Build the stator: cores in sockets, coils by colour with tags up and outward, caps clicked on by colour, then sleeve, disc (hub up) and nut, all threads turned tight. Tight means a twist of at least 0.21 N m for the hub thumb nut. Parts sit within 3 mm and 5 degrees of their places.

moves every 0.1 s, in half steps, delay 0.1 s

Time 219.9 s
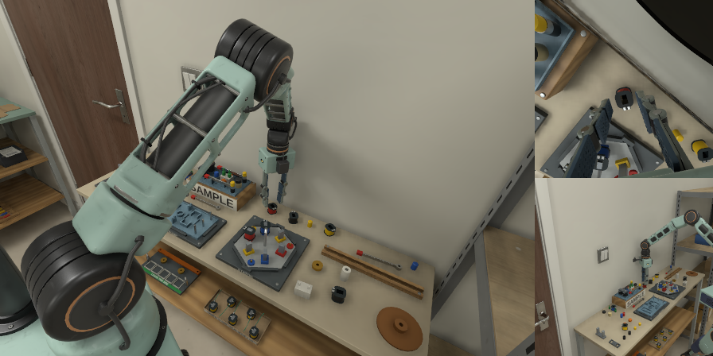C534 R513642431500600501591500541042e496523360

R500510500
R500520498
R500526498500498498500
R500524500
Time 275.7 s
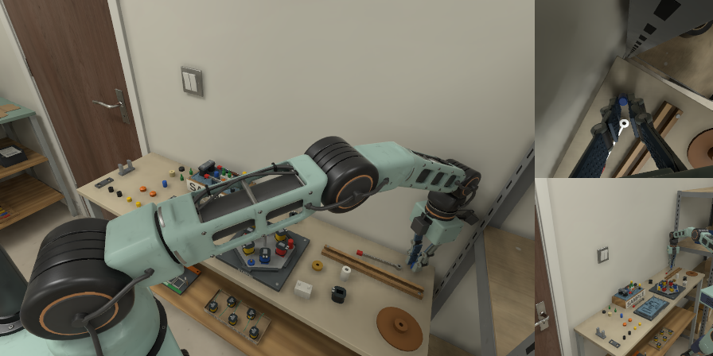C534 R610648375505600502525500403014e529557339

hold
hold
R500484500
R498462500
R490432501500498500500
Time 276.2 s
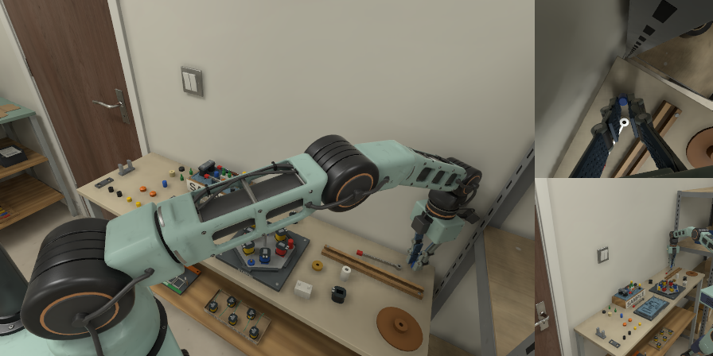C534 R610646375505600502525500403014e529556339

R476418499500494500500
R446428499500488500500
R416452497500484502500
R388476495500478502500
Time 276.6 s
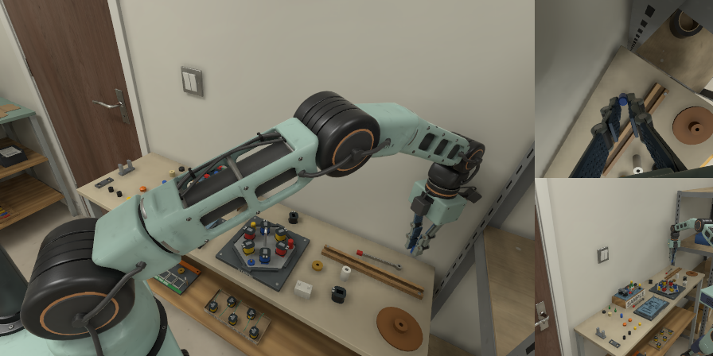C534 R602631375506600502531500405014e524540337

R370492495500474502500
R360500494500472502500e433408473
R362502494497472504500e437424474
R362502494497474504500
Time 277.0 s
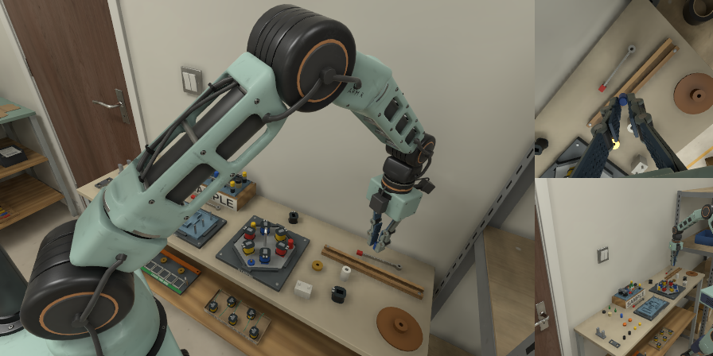C534 R574629374506600504549500413014e509516331

R361500496499474504500
R361500496499472504500
R361502496499472504500
R363502496500472502500
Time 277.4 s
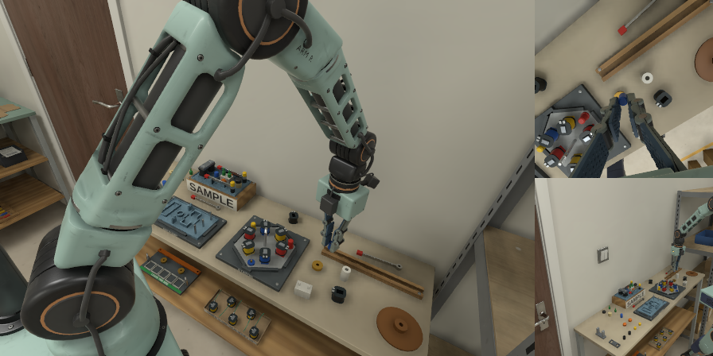C534 R545629373505600504566500424014e494502327

R362500494500472502500
R364500494500472502500
R367504497498474502500
R385516497498478502500
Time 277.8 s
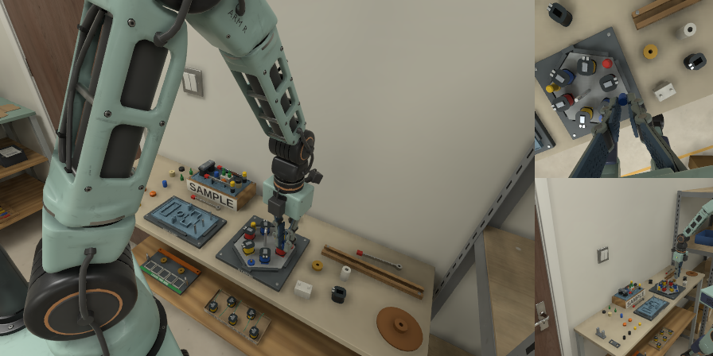C534 R515629372505600505580499440014e478493324

R409530498499482504500
R446534499499488504500
R476530499
R492518499
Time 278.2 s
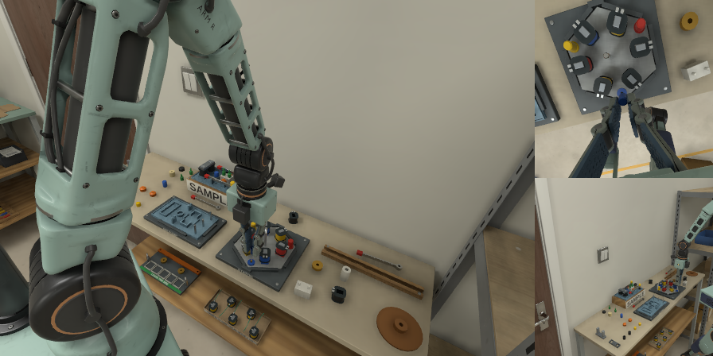C534 R498635372503600505586500450014e472492325

hold
R500500500
hold
hold
R502502500
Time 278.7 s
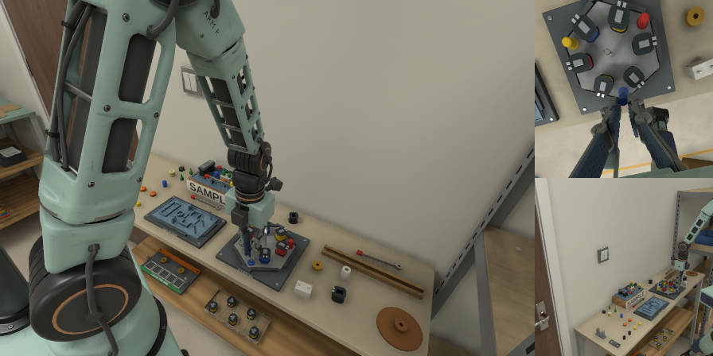C534 R497636372503600505586500449014e474492326

R502506502500500498500
R500508502
R498510500
R500510500
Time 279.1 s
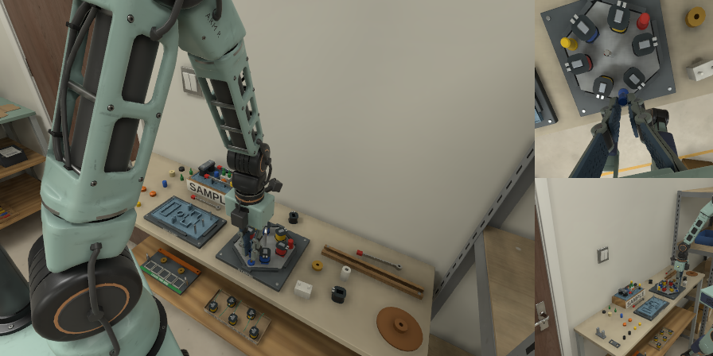C534 R498638372504600505586499449014e474493328

R500512500
R500512500
R500512498
R500510500
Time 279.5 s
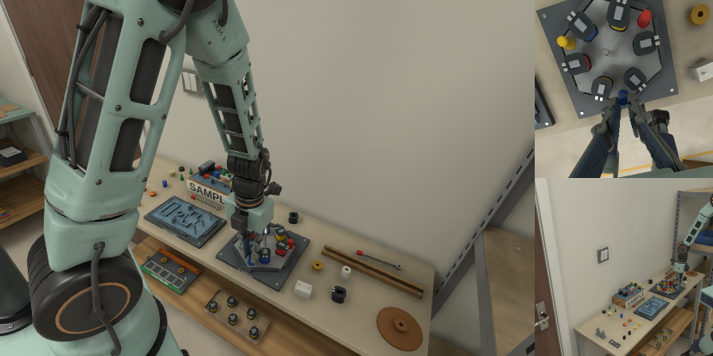C534 R498640372504600505586499449014e476494329

R500510500
R500510500
R500512500
R500512500
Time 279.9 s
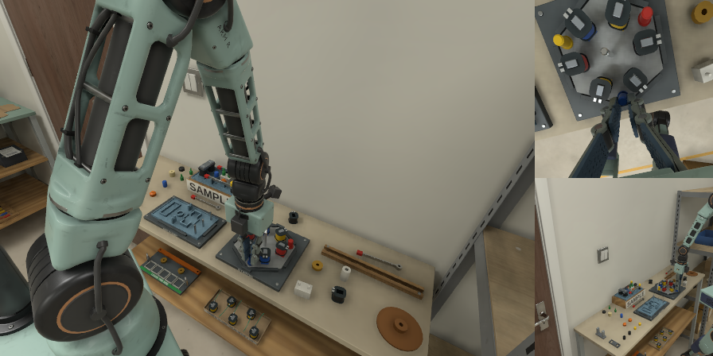C534 R498642372504600505586499449014e477495331

R500512500
R500516500
R500522500
R500524500
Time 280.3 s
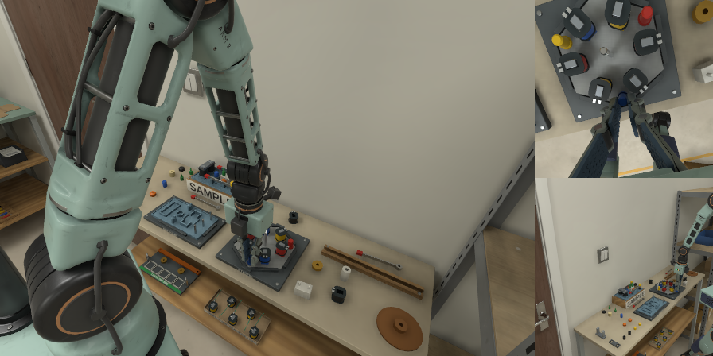C534 R498643372504600506586499449014e478495332

R500524500
hold
R500514498
hold
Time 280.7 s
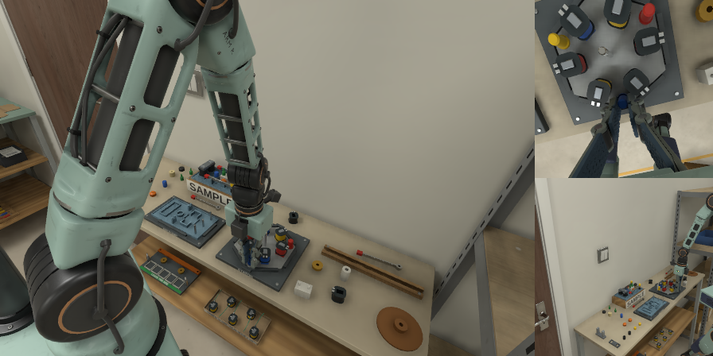C534 R498645372504600506586499449014e479496334

hold
R500506498
R500500500500500502510
R500500500500500502507
hold
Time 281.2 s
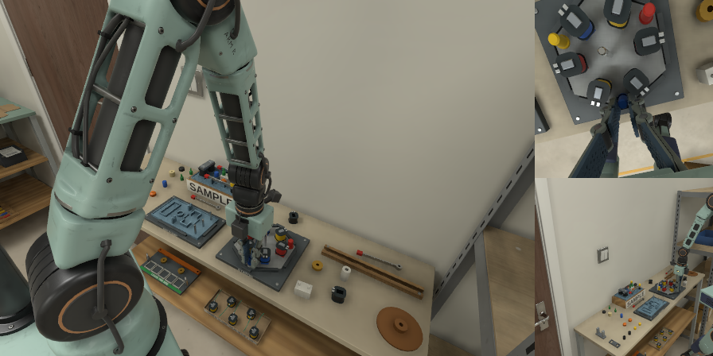C534 R498645372503600506586500449019e479496334

hold
R500496500
R500476500
R500458500
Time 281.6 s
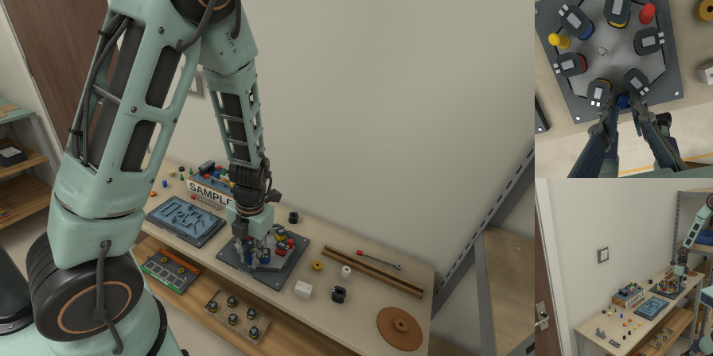C534 R498645372503600505586500450021e479496333

R502468500496500503500
R502488502491500507500
R501500504491500505500
hold
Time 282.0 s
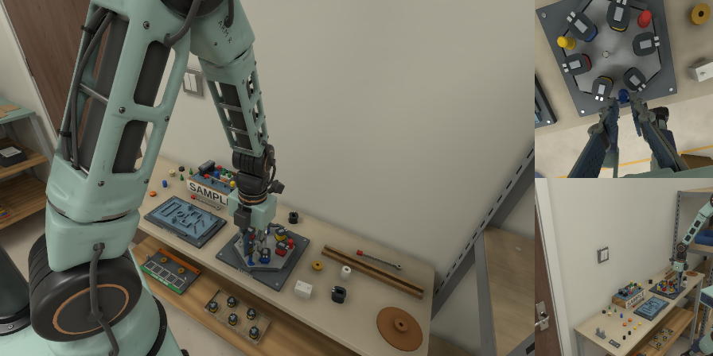C534 R498639372500600501586500450021e477494329

hold
R500500500500500500479
hold
hold
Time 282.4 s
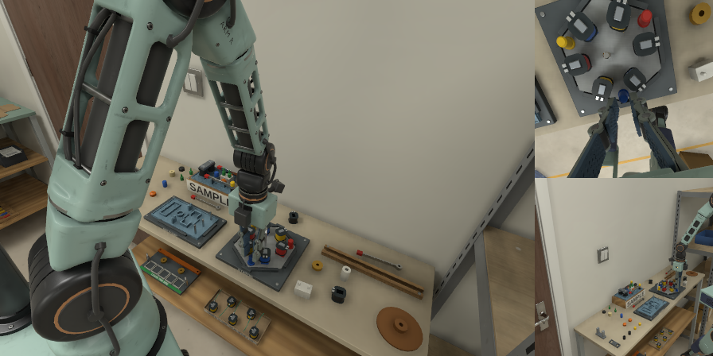C534 R498639373500600500586500450018e477495330

hold
hold
hold
hold
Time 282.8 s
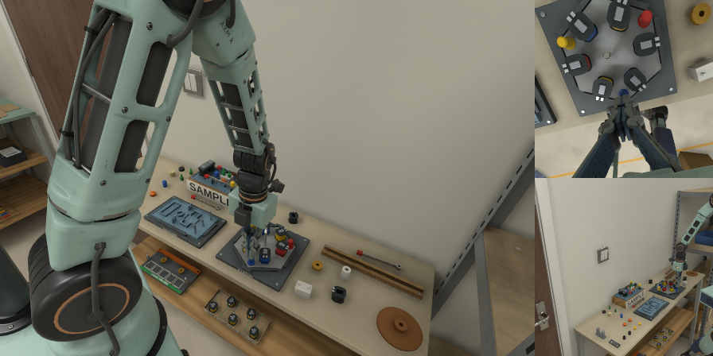C534 R498639373500600501586500450000e477495330

hold
R500504500
R500508500
R500510500
R500510500
R500510498
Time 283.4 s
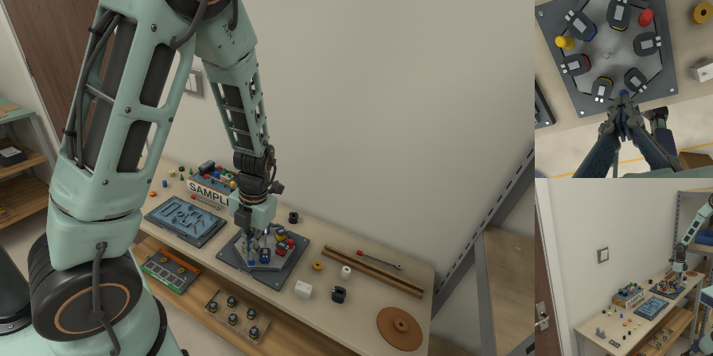C534 R498640373500600500586500450000e478495331

R500516498
R500520500
R500524500
R500528500
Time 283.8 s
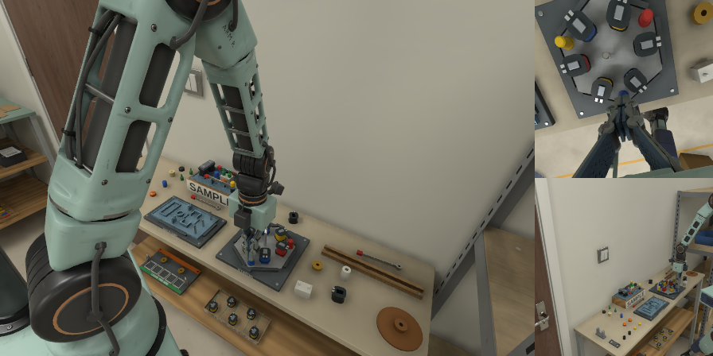C534 R498640373501600501586500450000e479495331

R502502502500500500500
R500502500
hold
R498502498
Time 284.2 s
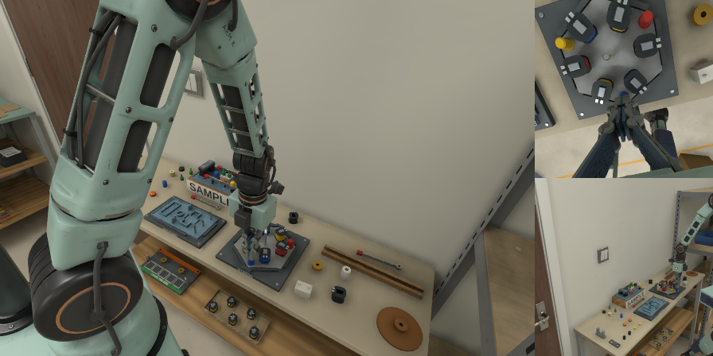C534 R498641373501600501586500450000e478495331

hold
hold
R498500498
R498484498
R498466498
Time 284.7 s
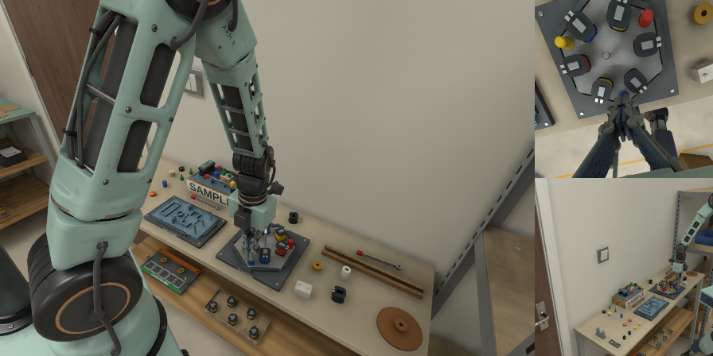C534 R498640373501600501586500450000e478495331

R502456500
R508458499500500502534
R531474498500496502500
R557492495500492500500
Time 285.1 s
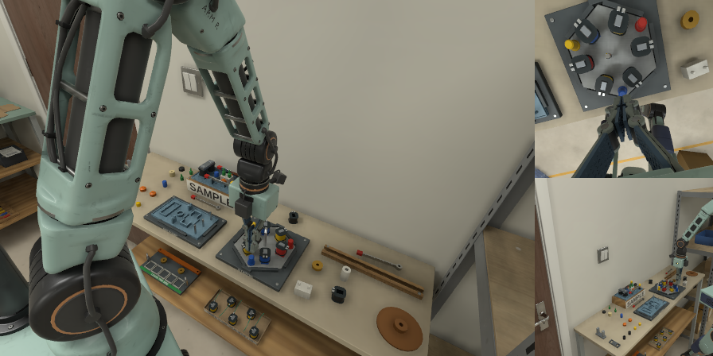C534 R499631372500600501587500450005e473492325

R592500492500490500500
R620502490500486500500
R635502488500484500500
R637502488500484500500
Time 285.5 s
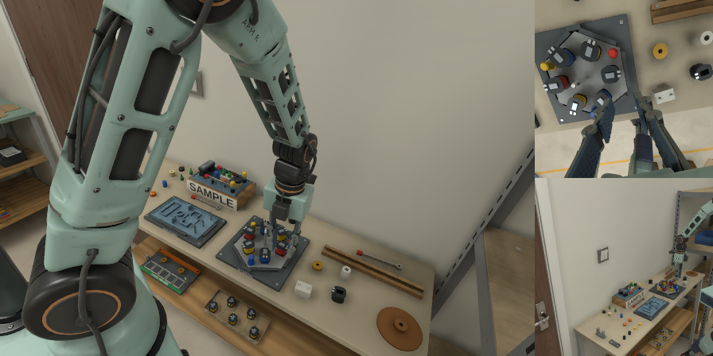C534 R521631370500600501591501458034e482495324

R639500488500484498500
R635504488500484498500
R614520489500486498500
R590534492500488498500
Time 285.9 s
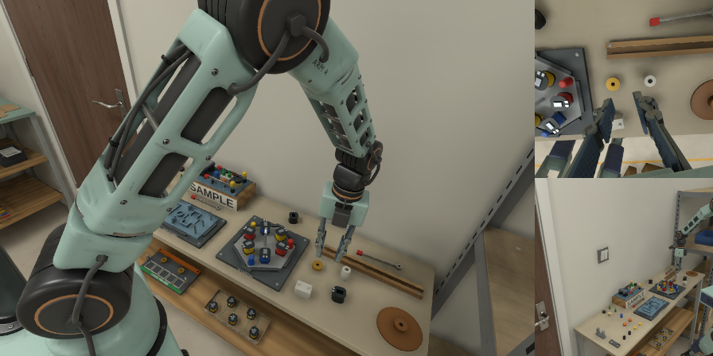C534 R550632368499600501595501469034e498504323

R553536497
R522530499
R506516501
hold
